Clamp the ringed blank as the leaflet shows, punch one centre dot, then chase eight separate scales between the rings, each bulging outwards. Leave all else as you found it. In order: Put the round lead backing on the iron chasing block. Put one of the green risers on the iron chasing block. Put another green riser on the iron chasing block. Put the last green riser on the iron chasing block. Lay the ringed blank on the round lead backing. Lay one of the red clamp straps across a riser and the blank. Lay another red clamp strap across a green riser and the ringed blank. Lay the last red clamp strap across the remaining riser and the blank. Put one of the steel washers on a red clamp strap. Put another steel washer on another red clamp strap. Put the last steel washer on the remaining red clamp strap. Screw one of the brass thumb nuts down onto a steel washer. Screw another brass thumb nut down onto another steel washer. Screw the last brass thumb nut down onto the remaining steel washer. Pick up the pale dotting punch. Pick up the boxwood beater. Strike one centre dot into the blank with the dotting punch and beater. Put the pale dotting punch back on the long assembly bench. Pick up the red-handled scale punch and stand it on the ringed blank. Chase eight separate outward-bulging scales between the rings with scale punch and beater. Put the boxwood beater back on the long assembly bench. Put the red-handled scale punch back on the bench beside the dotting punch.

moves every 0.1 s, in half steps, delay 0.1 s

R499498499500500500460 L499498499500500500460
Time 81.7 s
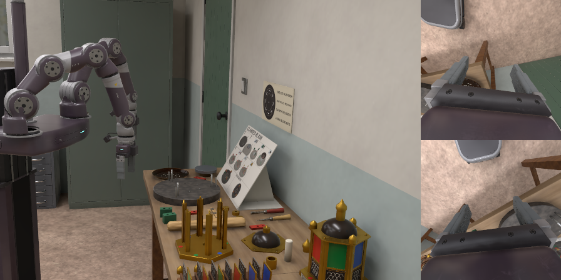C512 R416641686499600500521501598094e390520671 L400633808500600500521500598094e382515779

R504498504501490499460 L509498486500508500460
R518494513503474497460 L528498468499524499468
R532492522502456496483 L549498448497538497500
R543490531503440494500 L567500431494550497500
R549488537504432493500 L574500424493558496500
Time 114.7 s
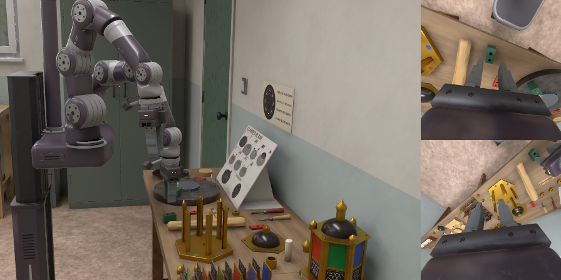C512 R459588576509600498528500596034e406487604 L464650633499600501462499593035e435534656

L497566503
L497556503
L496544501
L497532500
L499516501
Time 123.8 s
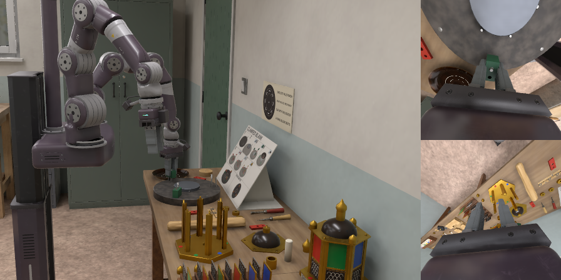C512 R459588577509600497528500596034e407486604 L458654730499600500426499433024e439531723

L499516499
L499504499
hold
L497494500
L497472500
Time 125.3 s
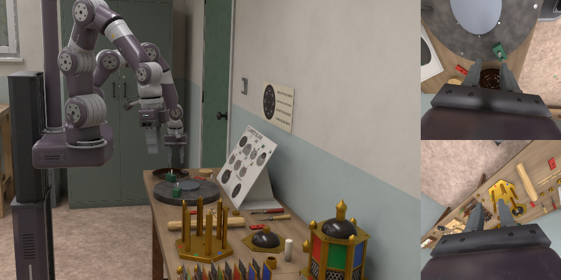C512 R459588577509600497528500596034e407486604 L465639733504600507401503513042e434519719

L518494510508578503500
L518496510510578505500
L518494510511576503500
L518494510511578503500
L518494510513578505500
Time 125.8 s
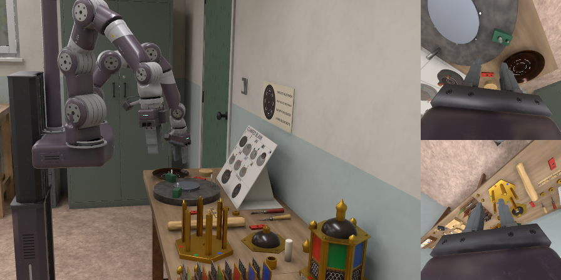C512 R459588577509600497528500596034e407486604 L470637736508599512435496576042e435519719

L518494510514576506500
L518494510514576506500
L520494509514576509500
L518494510514576509500
L517494509515576507500
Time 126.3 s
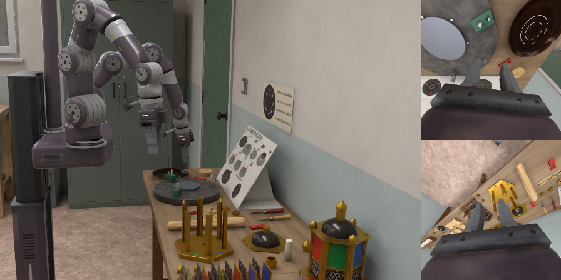C512 R459588577509600497528500596034e407486604 L476636738512598516502483599042e437519719

L517494509517576509500
L517494509518576510500
L518494510518574510500
L518494510519574512500
L518494510519574512500
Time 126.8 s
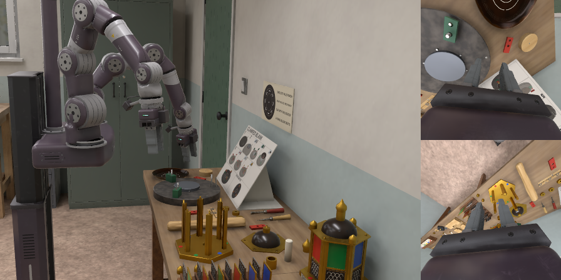C512 R459588577509600497528500596034e407486604 L481636741517596521567473569042e439520719

L518494510519574512500
L521492510521574513500
L517492509521570513500
L517494509518566510500
L513496507514550509500
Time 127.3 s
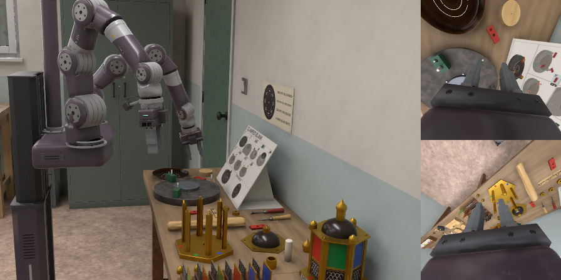C512 R459588577509600497528500596034e407486604 L486634743522594525597476505042e440520719

L510496505508534506500
L504496502506518503500
hold
hold
L497498500499498499500
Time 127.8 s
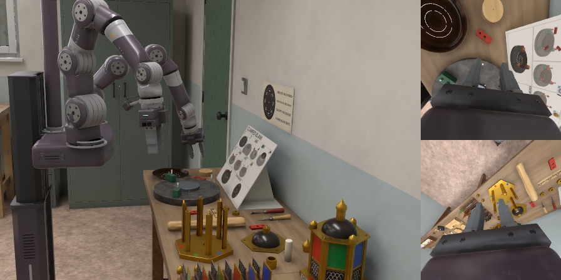C512 R459588577509600497528500596034e407486604 L488634744524594526596481482042e441520719

hold
hold
L500498500
B502495498
B504488493
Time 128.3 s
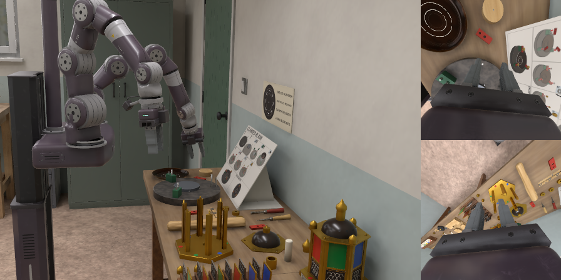C512 R459588577509600497528500596034e407486603 L488634744524594526597480483042e441520719

B507478488
B510470483
B512461479
B514454475
B516448472
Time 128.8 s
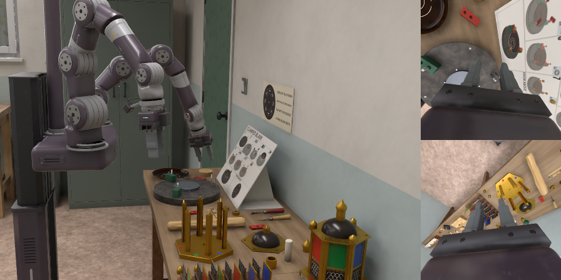C512 R463588558509600497534500594034e413486585 L501634723525594524595480477042e455520698

B518443469
B519438467
B520435465
B520433463
B520432463
